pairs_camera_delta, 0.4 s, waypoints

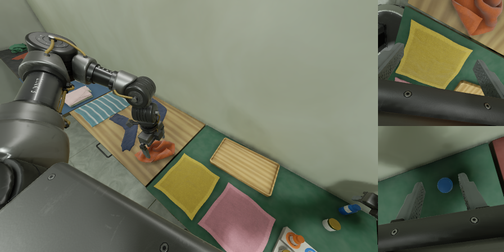R 757 337 620, 34 35 88, 71 52 -48, 54. L -154 89 665, 0 67 75, 42 -68 61, 110. Base. Head 25 48. Camera 815, 0 -67 -75

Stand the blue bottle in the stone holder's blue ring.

R: position x=+2 y=+46 z=+51 rotation rx=+0.4 ry=+0.0 rz=+0.0 | L: position x=+0 y=+0 z=+0 | base forward=+0 left=+0 turn_left=+0.0
